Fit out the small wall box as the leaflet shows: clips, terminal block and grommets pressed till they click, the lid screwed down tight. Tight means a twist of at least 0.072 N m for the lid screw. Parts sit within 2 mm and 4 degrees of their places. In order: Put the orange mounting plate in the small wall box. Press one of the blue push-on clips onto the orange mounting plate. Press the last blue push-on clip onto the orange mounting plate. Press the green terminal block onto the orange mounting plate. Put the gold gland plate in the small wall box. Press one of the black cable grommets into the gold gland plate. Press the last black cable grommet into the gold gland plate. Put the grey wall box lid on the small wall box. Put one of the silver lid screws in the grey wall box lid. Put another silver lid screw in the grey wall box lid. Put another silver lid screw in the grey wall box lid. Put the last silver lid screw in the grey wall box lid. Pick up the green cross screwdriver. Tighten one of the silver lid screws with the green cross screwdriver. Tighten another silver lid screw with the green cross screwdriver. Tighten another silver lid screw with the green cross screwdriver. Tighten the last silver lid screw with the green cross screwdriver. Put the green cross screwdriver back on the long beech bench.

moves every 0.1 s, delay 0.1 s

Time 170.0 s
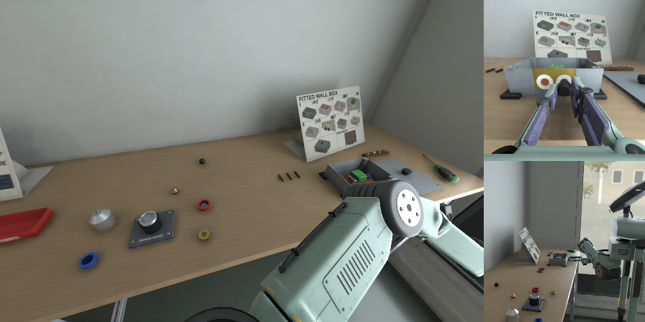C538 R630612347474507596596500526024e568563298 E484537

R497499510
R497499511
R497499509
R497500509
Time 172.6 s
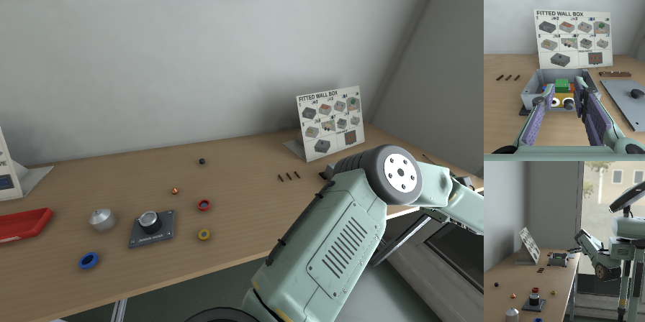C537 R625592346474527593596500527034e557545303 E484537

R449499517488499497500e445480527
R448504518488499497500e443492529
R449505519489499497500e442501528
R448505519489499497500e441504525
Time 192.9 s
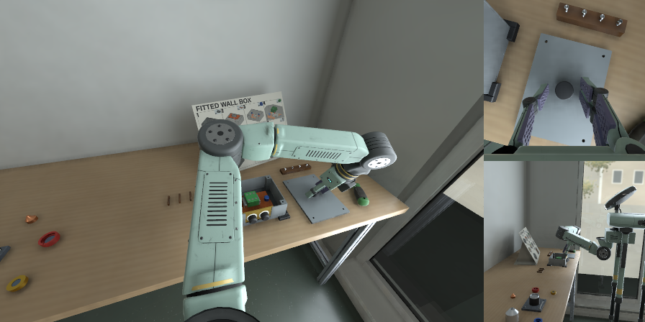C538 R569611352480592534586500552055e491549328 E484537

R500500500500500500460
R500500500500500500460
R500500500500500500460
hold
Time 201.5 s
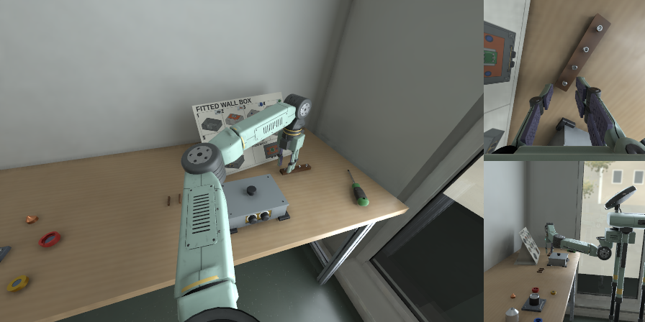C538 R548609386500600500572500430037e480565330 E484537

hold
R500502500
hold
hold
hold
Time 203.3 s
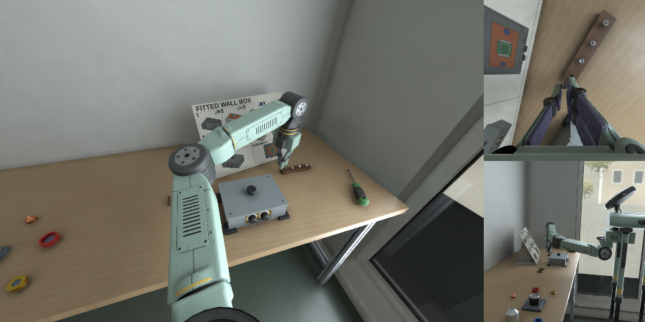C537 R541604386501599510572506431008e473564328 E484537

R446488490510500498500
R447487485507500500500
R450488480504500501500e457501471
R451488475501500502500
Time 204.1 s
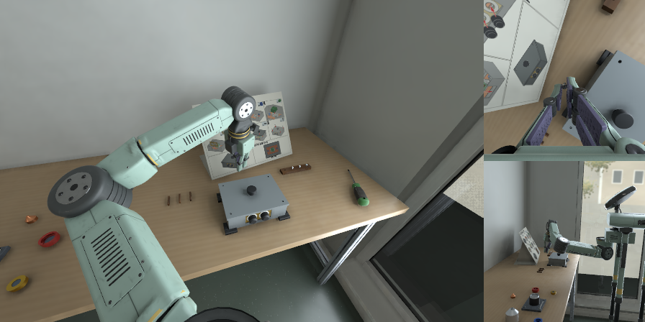C538 R499593367500598521572515432008e433560302 E484537

R468492457485500501500e484481470
R475498464486500500500e488487476
R486508479489500500500e495490487
R495513491493500500500e501490495
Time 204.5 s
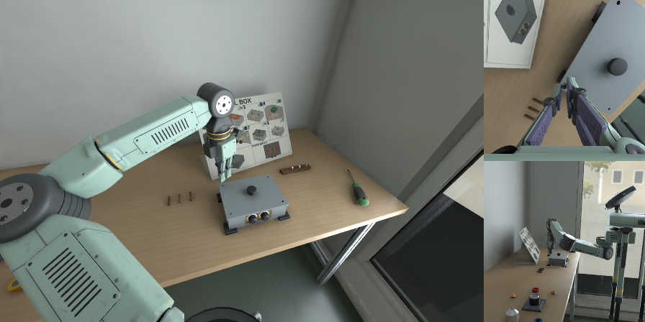C537 R487592352500600504571503430008e425552288 E484537

R499509498
R500504500499500500500
R500501500
R500501500
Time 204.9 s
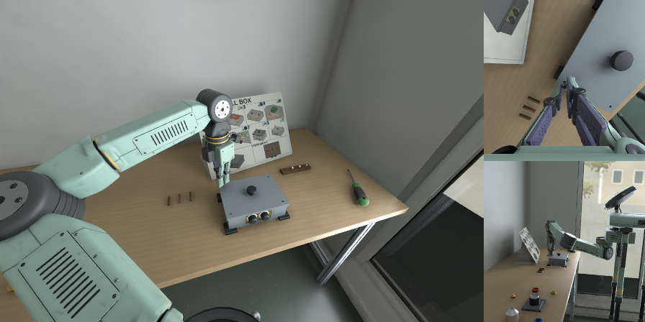C537 R486595350499600499571500430008e425550286 E484537

hold
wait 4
R500502500
R500505500501500499500
R500507500
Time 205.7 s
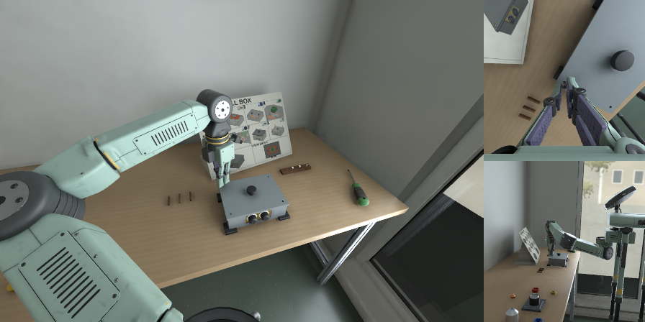C538 R486595350499600499571500430008e424550286 E484537

R500507500
R500507500
R500506500
R500504500
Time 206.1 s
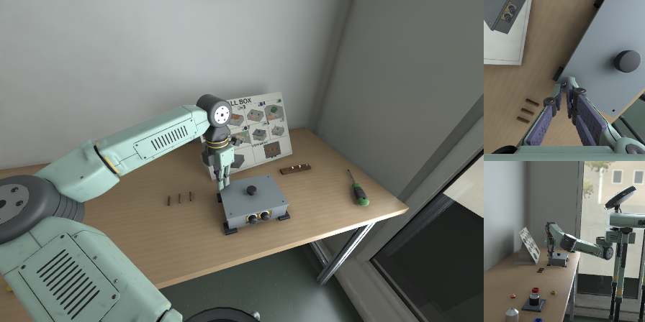C538 R486598350500600500571500430008e424552286 E484537

hold
hold
R500499501500499500515
R500499501500499500512
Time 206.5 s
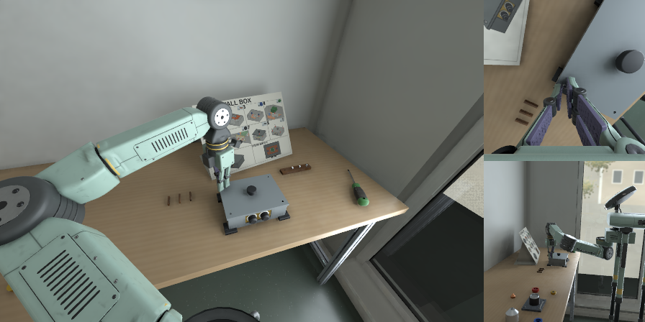C537 R486599350500600500571500430008e423553286 E484537

hold
R500500500
R500498500
R501485502503500500500
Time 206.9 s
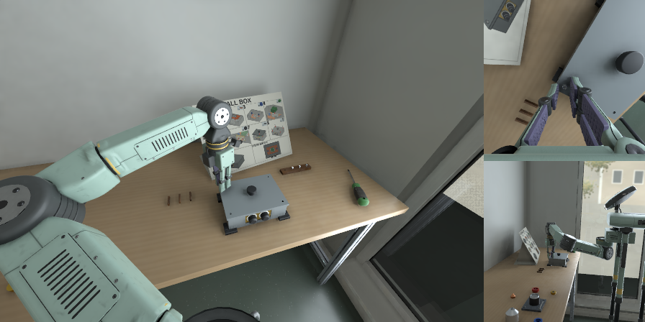C538 R486599350500600500572500431020e423552286 E484537

R505472507507500500500
R517479521510500500500
R529494536512500500500
R537505543512500499500
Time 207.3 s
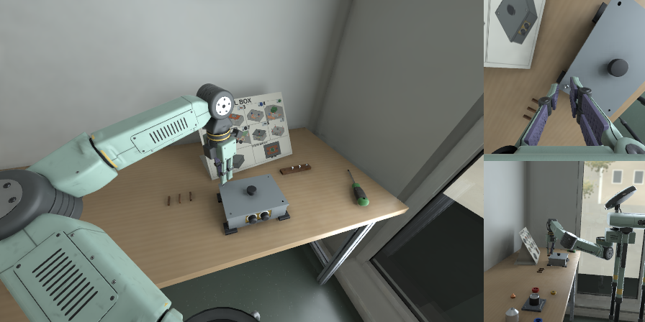C537 R489591355500600509572506431020e426549287 E484537

R539509541510500499500
R542511536507501499500
R545512533505501498500
R547512530503500497500
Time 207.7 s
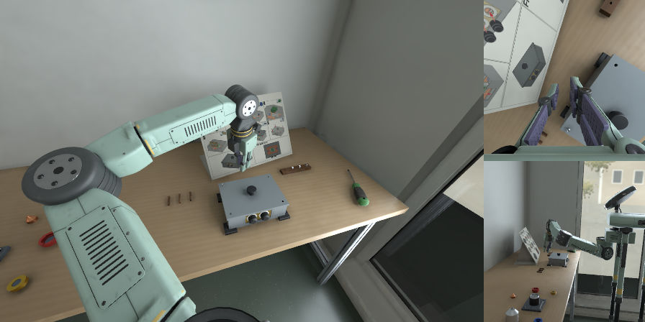C537 R505594372501597522572515432020e436548301 E484537

R550512527
R551512522499500499500
R553512519496500499500
R554512515493500500500
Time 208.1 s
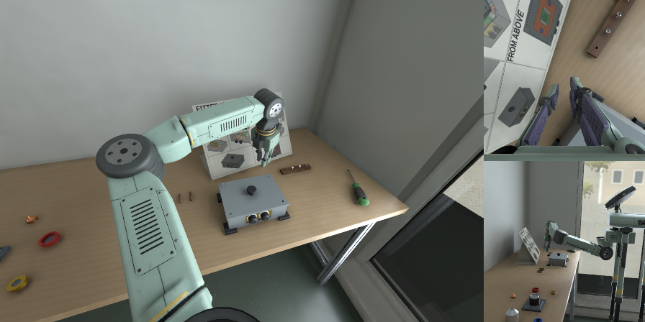C538 R526599383504597523572514432020e452550315 E484537

R555513510490500501500
R554514506488500502500
R549517504488500503500
R529521502492500502500
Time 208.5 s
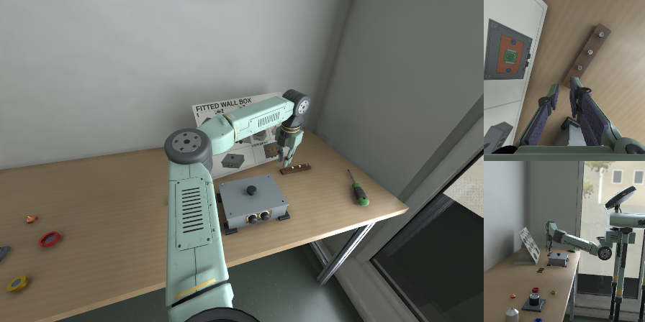C538 R549604388502600509572504431020e478554327 E484537

R510521500496500501500
R500514500
hold
hold
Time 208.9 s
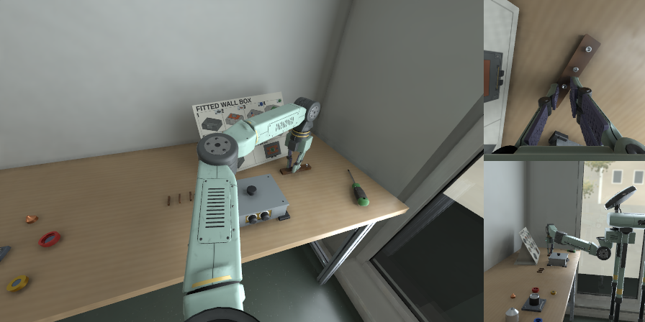C538 R557612389500600500572500431020e489558330 E484537

hold
hold
R500500500500500500480
hold
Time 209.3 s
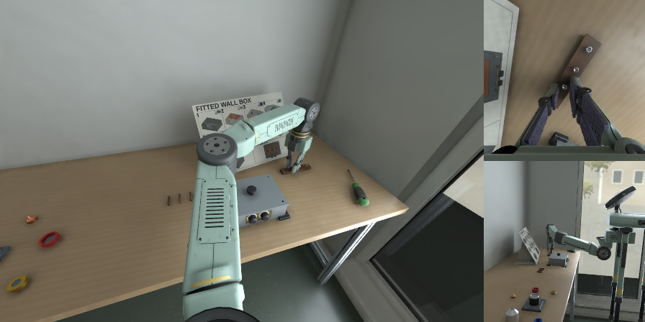C538 R557612389500600500572500431020e488558330 E484537

hold
hold
hold
hold
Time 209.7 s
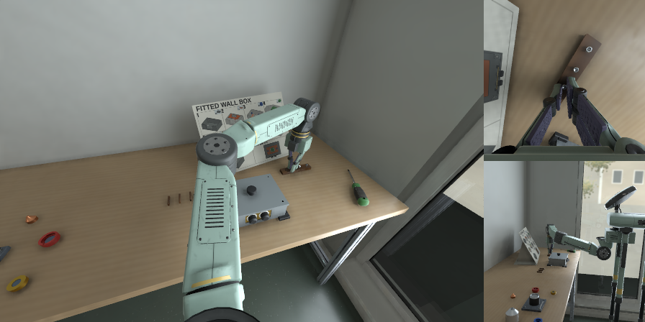C538 R557612389500600500572500431008e488558330 E484537

hold
hold
R499498500
R498487499503500499500
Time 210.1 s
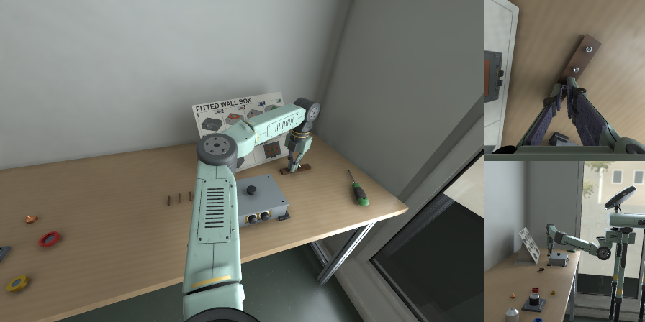C538 R557612389500600500572500431008e488558330 E484537

R495476496508500497500
R485474488513500495500e456486488
R474478479515500494500
R466480472512500496500
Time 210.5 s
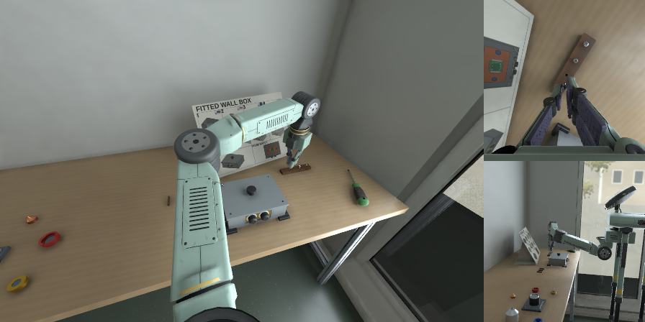C537 R552603385505599515572507431008e478554327 E484537

R462480467506500498500
R460480465499500501500
R460481465492500503500
R465485469486500505500
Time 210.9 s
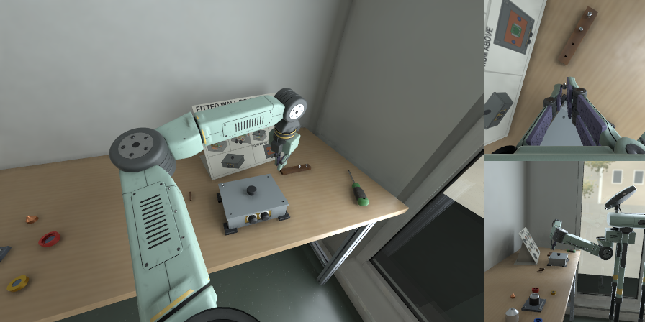C537 R536594371507597522572510432008e455548316 E484537

R472491474483501505500
R483503485486500504500
R493512494490500503500
R499512499
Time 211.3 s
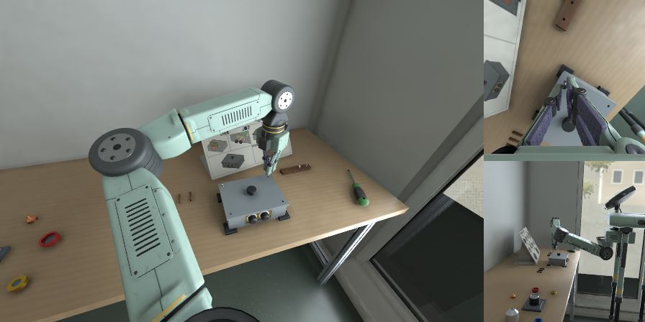C537 R526593362501600503572501431008e450546312 E484537

R500507500498500501500
hold
R500501500
hold
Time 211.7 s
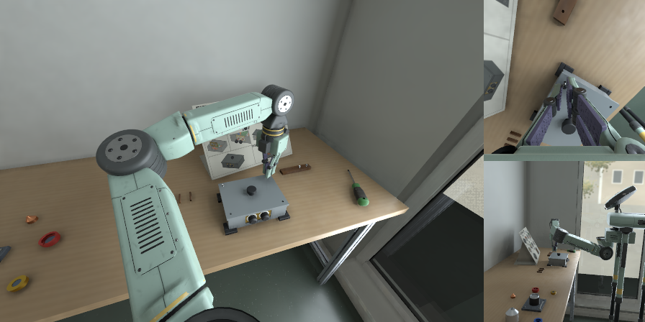C537 R526595362500600500572500430008e451548313 E484537

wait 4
R500501500
R500503499501500500500
R500506499
R500507500
